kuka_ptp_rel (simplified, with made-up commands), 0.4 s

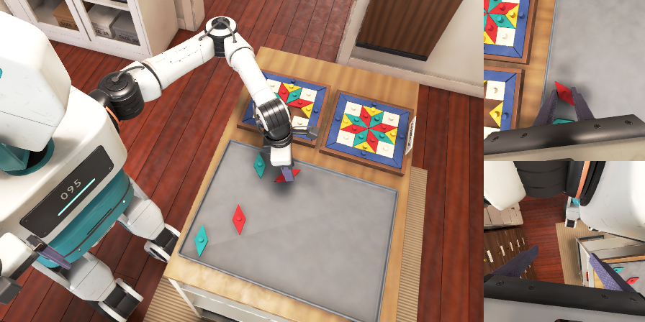R joints 123 50 -69 135 -41 104 -85, 213 -181 226, 0 0 -100, 0 100 0, 128. L joints 88 80 -85 114 -102 86 65, 441 420 42, 22 13 -97, 50 -87 0, 36. Torso joints 313. Base. Camera 599 -67 936, -28 42 -86, 83 56 1

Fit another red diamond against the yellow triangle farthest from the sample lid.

L: PTP_REL {A1 -1.26, A2 0.11, A3 -0.63, A4 0.08, A5 -1.00, A6 -1.58, A7 0.31}
